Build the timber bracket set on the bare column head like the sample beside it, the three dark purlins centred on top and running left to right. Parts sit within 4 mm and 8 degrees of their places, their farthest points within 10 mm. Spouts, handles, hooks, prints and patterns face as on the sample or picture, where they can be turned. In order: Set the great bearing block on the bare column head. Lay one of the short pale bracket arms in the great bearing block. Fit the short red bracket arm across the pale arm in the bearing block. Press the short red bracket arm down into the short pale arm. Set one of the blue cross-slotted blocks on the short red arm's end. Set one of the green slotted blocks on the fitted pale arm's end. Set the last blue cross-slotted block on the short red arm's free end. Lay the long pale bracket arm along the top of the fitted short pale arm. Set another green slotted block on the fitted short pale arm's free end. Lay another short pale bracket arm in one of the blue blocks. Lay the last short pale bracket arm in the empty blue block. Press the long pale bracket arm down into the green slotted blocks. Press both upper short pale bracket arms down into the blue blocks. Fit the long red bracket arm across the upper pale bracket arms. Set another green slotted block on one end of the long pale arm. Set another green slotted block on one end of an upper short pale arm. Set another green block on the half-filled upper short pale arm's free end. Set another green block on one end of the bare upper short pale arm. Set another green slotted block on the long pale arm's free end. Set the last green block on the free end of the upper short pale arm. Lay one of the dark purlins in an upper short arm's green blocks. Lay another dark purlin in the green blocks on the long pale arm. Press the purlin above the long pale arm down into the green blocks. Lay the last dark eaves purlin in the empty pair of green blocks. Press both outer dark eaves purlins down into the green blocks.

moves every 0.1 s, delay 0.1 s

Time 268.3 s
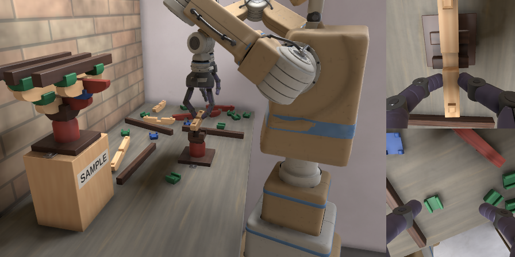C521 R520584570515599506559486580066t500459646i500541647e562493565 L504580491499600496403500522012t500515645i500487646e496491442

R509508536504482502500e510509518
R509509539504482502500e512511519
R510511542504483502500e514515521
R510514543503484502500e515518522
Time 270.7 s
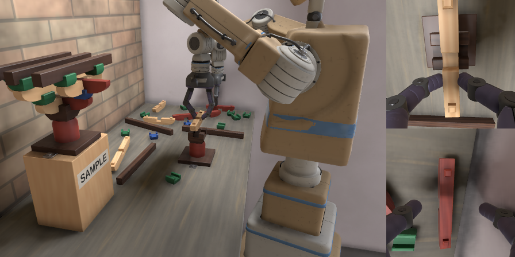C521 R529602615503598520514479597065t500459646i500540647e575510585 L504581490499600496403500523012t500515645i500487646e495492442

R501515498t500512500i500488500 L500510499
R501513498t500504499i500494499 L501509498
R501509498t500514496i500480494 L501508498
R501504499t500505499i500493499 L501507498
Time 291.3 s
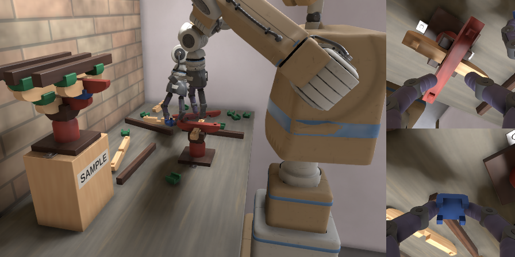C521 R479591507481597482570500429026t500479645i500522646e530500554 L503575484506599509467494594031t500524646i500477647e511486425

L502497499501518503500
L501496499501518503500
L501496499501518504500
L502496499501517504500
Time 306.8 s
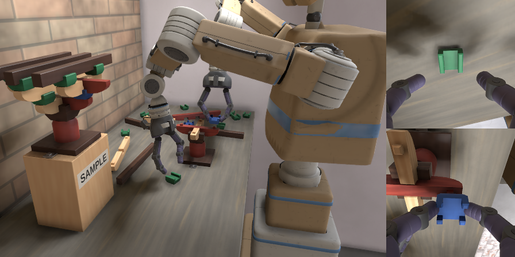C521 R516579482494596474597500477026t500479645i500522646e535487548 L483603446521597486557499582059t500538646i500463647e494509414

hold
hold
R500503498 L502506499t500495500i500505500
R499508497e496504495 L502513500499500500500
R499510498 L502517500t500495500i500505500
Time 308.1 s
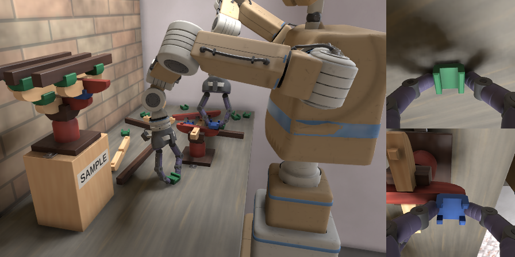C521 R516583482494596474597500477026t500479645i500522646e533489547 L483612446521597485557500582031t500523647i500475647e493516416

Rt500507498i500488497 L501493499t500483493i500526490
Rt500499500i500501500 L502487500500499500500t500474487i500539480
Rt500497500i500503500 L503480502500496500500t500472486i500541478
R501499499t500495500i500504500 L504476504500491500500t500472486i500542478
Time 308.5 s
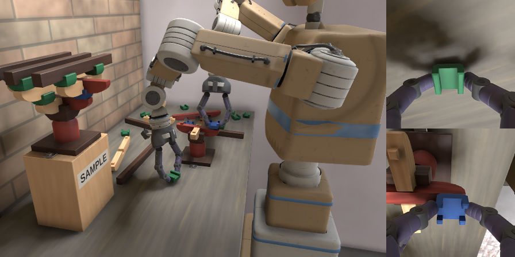C521 R516583482494596474597500477029t500478645i500524646e533489547 L483610446521597485557500582027t500520646i500476646e493514415

R501494499t500492500i500506500 L505476505500486500500
R501488500 L505478505500483500500t500473487
R500481501500499500500 L505481505500482500500
R500478504i500501500 L505483505500481500500e501490494
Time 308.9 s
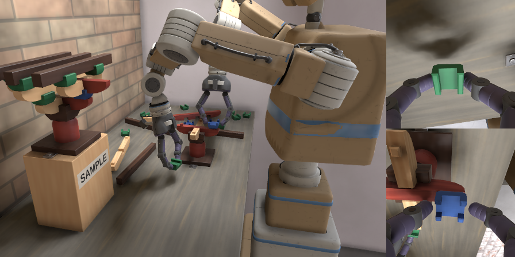C521 R516581482494596474597500477043t500470645i500529646e534488547 L485601449523597489541500591026t500519645i500476646e494510412

R497480514501497500500 L505485505500481499500e501490493
R494485526501495500500 L505487504500482499500e500494492
R491494534502491499500 L504488504500482500500
R490500539503488499500 L504487504500481500500
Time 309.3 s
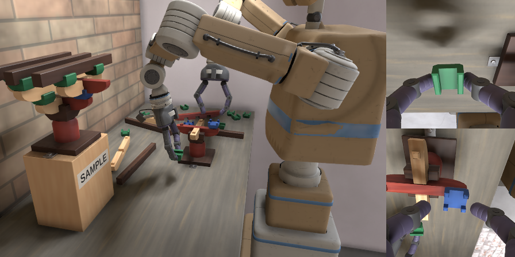C521 R514573487495597475598500481045t500469645i500531646e539484552 L486595451526597496515500599026t500520645i500476646e494506409

R491504537503486500500 L504488504500481500500
R491506535504485501500 L505489504500481500500e500495490
R492507531504485501500 L505489503500482500500e500495490
R493508529504484500500 L505488504501481499500e499498489
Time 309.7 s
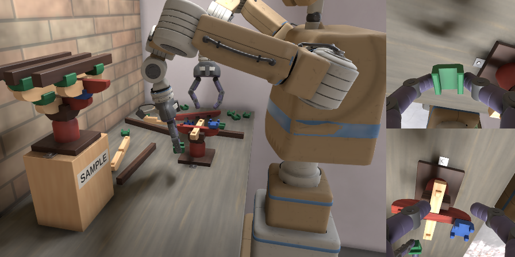C521 R510575503500598478600500500045t500469645i500531646e542486560 L488590453525597503487500599026t500520645i500476646e493504403

R493508527504484501500 L505490504501481499500
R493508526504484501500 L505490504500482500500
R494508526504484501500 L505489504500482500500
R494508525504484502500 L505489505500481500500
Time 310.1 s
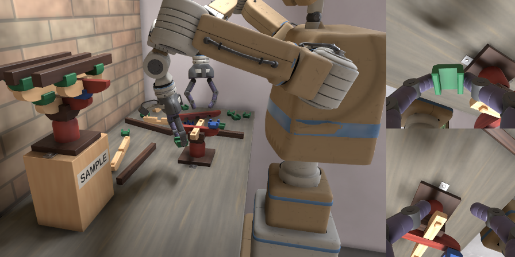C521 R507579516504599484597500524045t500469645i500531646e542486562 L489586455524596511460500592026t500520645i500476646e493504398

R494508525504484502500e497506502 L505490505500481500500
R494509525504484502500e495511505 L505490505500481500500
R494510525503484502500e495515509 L506490506500482500500
R494510526503484503500e495516510 L506490507500481500500
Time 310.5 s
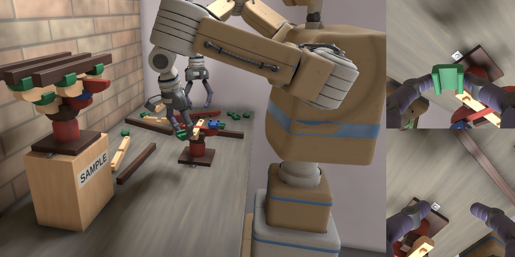C521 R504583527505599490589500546045t500469645i500531646e542489564 L491582458520597517437500577026t500520645i500476646e492504394

R494510527503484503500e497514509 L507490507500481499500
R493511528504484503500e497516509 L507490507500481499500e502495499
R493514529503485503500e497520511 L508490508500482500500e504490501
R492514531503485503500e499518512 L509490510500482500500e503492504
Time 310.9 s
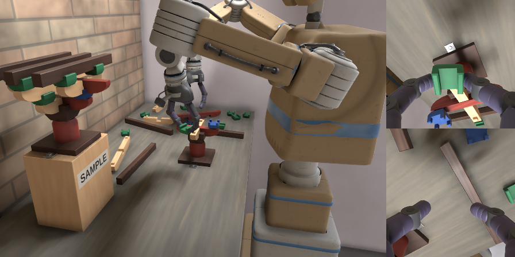C521 R501588539504600496576500566045t500469645i500531646e541495569 L493578461515596522418500557026t500520645i500476646e493503393

R492517535503486503500e499519512 L511491513500481500500
R492520536502488502500e499522512 L511494515500481500500
R493520530501491502500e499523511 L511500515500485500500
R495518523501495502500e499520508 L510505513500490500500
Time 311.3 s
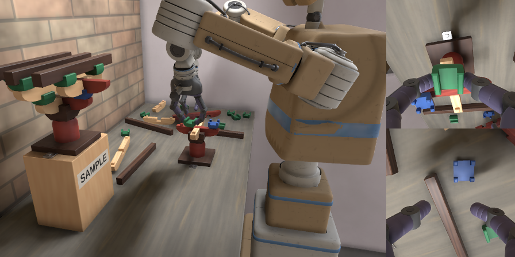C521 R497596553501600499561500579045t500469645i500531646e541503575 L496575467508597525406500533026t500520645i500476646e494500396

R497512512501498501500e498512503 L507507508501494500500
R499506504e497508500 L504506503
Re497503498 L502503499
R501499499
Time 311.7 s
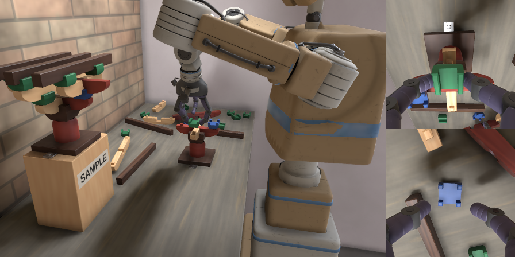C521 R495602560500600500557500582045t500469645i500531646e541509577 L499578471506596526403500523026t500520645i500476646e493502399

L501499499
hold
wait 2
R501498498
hold
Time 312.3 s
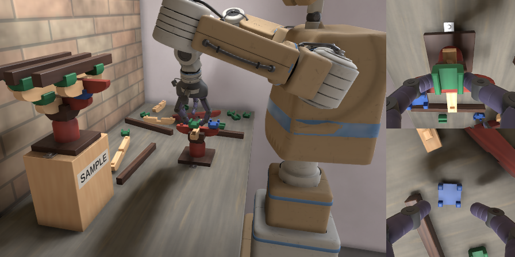C521 R495602560500600500558500582045t500469645i500531646e541509577 L499578471506596526403500523026t500520645i500476646e493502399

R501498498
hold
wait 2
R500507499 L500504499499500499500
R500515499501499500500 L499509500499501498500
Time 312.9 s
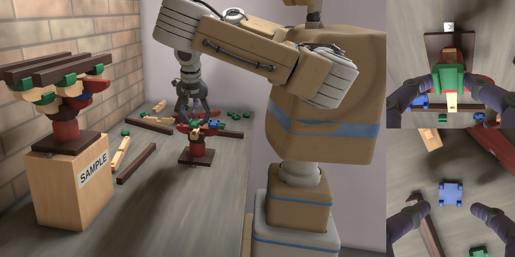C521 R495603560500600500558500582045t500469645i500531646e541509577 L499578471506596526403500523026t500520645i500476646e493502399

R501518500 L499509500499501498500
R501517499500500500500 L500507499500500499500
R501514499
R501510499
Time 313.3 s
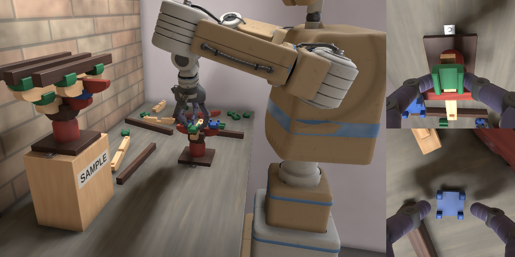C521 R495611560501600500557499582045t500469645i500531646e539513577 L499582471508597525403502524026t500520645i500476646e493505401

R501505499 L501499499
R501501499
Li500542477
hold
Rt500505500i500494500 Lt500480492i500533485
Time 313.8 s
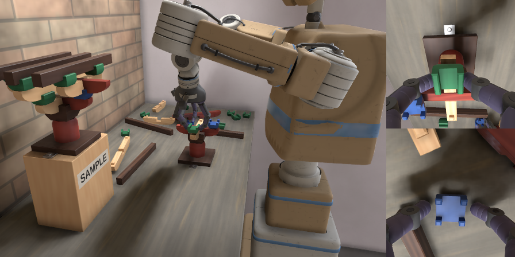C521 R495613560500600500557500582045t500469645i500531646e539515577 L499582471508597525403502524026t500520645i500476646e492505400

Rt500511500i500488500 Lt500493498i500512497
Rt500511500 Lt500501500i500499500
Rt500502501i500499500 Lt500503500i500497500
Rt500509497i500484494 Lt500504500i500495500
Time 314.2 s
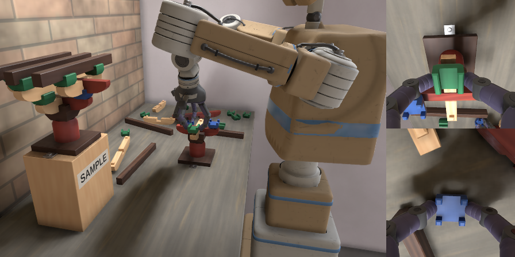C521 R495613560500600500557500582030t500477646i500524647e539515577 L499582471508597525403502524030t500522646i500475647e492505400

Rt500519491i500469485 Lt500510500i500493500
Rt500527487i500460479 Lt500508500i500495500
Ri500462480 Li500498500
Rt500527488i500461480
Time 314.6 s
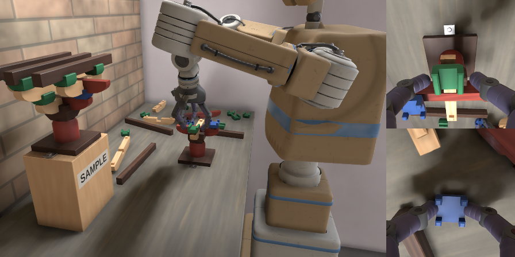C521 R495613560500600500557500582027t500478645i500522645e539515577 L498582471508597525403502524045t500531646i500469647e492505400

L501494498
R501497499 L501489498
R501492499 L500485497
R501486499 L499483493
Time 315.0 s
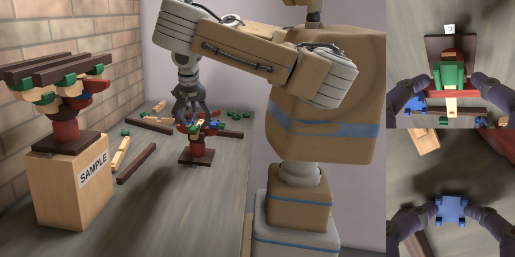C521 R495613560500600500557500582027t500478645i500522645e539515577 L498580471508597525403502524046t500531646i500469647e493504400

R501477497 L495482481500498500500
R501468493500499500500 L490482468500495500500
R500461485500497500500 L488484461500492500500e504492463
R499458477500496500500 L487487460500490500500e509487463
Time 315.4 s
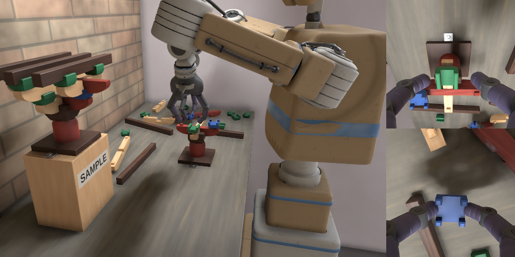C521 R495602558500600500556500583027t500478645i500522645e540510577 L495573462507596525402502519046t500531646i500469647e494501392

R499460469500495500500 L488489461500488500500e510489464
R499466463500493499500 L489489464500487500500
R498471457500492499500 L488490464499486500500
R498477455500492500500 L489491466499486501500e513493472
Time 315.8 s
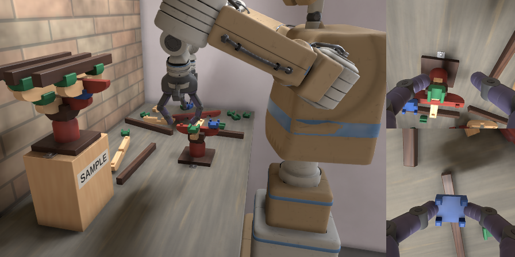C521 R494587545500600500549500587027t500479645i500522645e539500571 L489568446502596527400502501046t500531646i500469647e497497376

R498480452500491500500e489481465 L489491466499485501500e515492473
R498483452500491500500e489482461 L490491467500485501500e514495474
R497485451500491500500e489488461 L490491466500485500500e515495476
R497488450499491500500 L489492466499486500500e516495478
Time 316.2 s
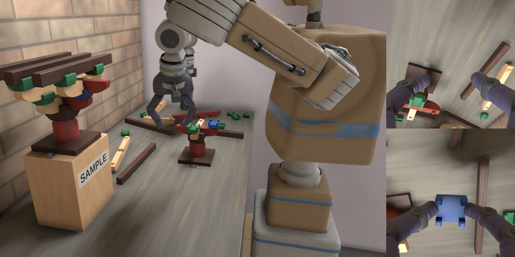C521 R492579525500600501537499593027t500479645i500522645e535493557 L484565431495596526402501479046t500531646i500469647e503494363

R498491451499492500500 L489492466499486500500e516496479
R498493450499493500500 L488491465499486501500e517496479
R498495451499494500500 L488490463499488501500e517497481
R498499452500495500500 L488491462499490500500e517497483
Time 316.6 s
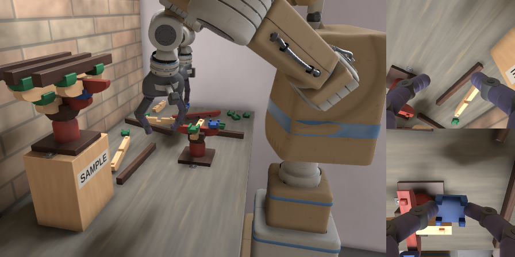C521 R490576503500600500526500596027t500479645i500522645e531491541 L478562416490596524408501460046t500531646i500469647e511493353

R499503462 L489492466500493500500e514498486
R499506473499499501500 L490492472499495501500
R500506487 L494494480
R501504496 L497496488499499500500
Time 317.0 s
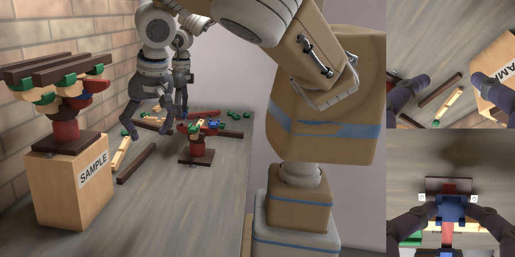C521 R489578488500600500523500597027t500479645i500522645e528493526 L473559402488596523413501451046t500531646i500469647e517492346

L499497495
hold
hold
R501499501
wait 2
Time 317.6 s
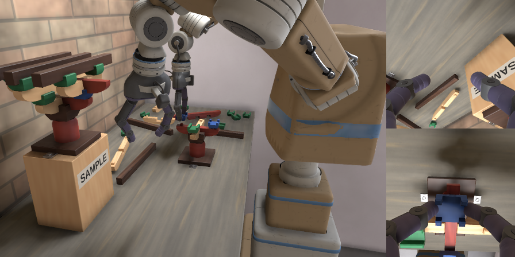C521 R489579487500600500523500597027t500479645i500522645e528494525 L472559400488597523413500451046t500531646i500469647e518493345

R502499502
R503500503 L502498502
hold
hold
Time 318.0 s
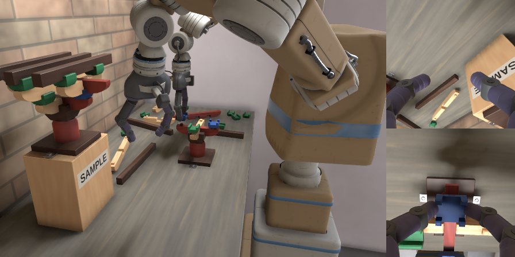C521 R489579488500600500523500597027t500479645i500522645e528494526 L472559400488597523413500451046t500531646i500469647e518493345

hold
R501503502500501499500
R501508503
R501509502
R501507502500501500500
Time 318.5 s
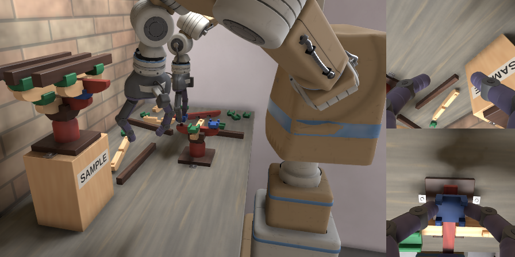C521 R489581488501600500524500597027t500479645i500522645e527495526 L472559400488597523413500451046t500531646i500469647e518493345

hold
hold
hold
hold
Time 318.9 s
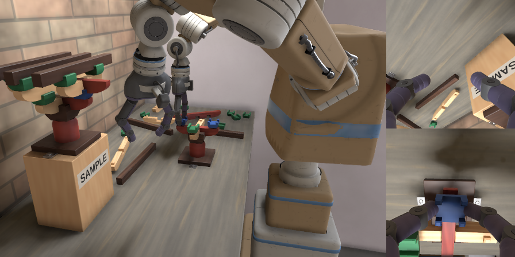C521 R489583489501600500525500597027t500478645i500522645e526497526 L472559400488597523413500451046t500531646i500469647e518493345

Rt500514495i500479493
Rt500501500i500499500
Rt500498500i500502500
Rt500496500i500503500
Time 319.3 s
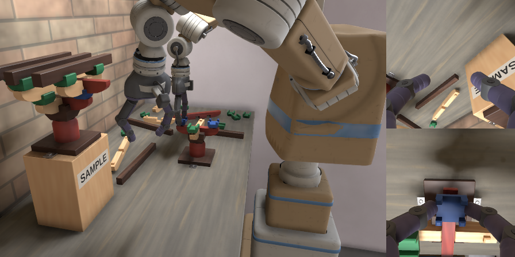C521 R489583489501600500525500597029t500477645i500523646e527497526 L472559400488597523413500451046t500531646i500469647e518493345

Rt500493500i500506500
Rt500493500i500506500
hold
hold
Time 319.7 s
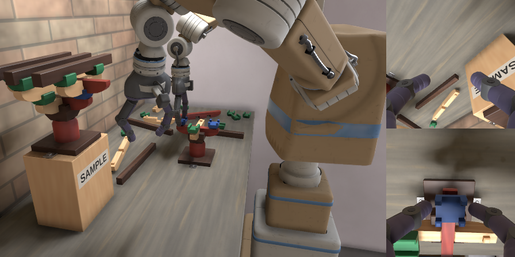C521 R489583489501600500525500597043t500470645i500529646e527497526 L472559400488597523413500451046t500531646i500469647e518493345

R502496500
R502491500t500500501
R501485502
R500481504
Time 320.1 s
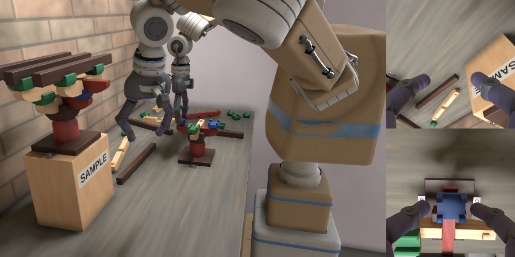C521 R489581488501600500525500597045t500468646i500530646e527496526 L472559400488597523413500451046t500531646i500469647e518493345

R495478511
R489477523
R485484531
R485495532
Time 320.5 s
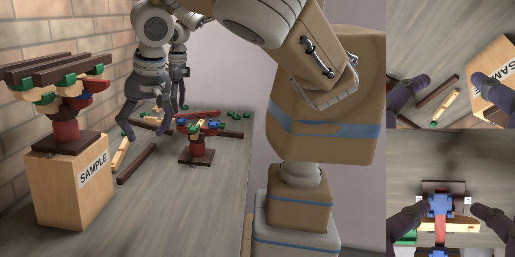C521 R485572495501600500525500597045t500469646i500530646e529491527 L472559400488597523413500451046t500531646i500469647e518493345

R487511526
R490527520
R494535513
R498535508
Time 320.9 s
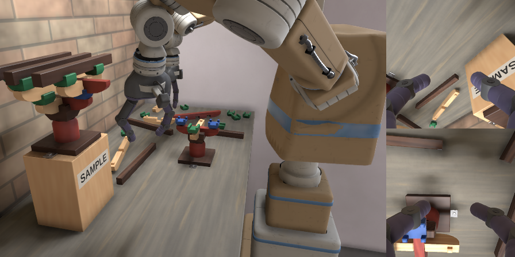C521 R480579505501600500525500597045t500469646i500530646e528494531 L472559400488597523413500451046t500531646i500469647e518493345

R501527504
R502519502
R502510500
R501504500
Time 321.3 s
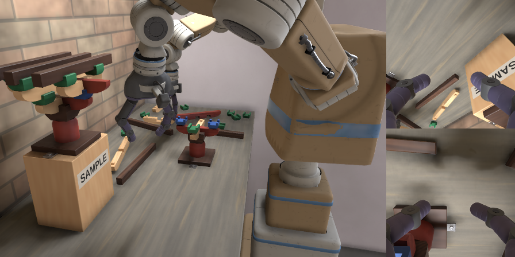C521 R479590506501600500525500597045t500469646i500530646e525501533 L472559400488597523413500451046t500531646i500469647e518493345

hold
hold
R502498501
B499499497
B497495487
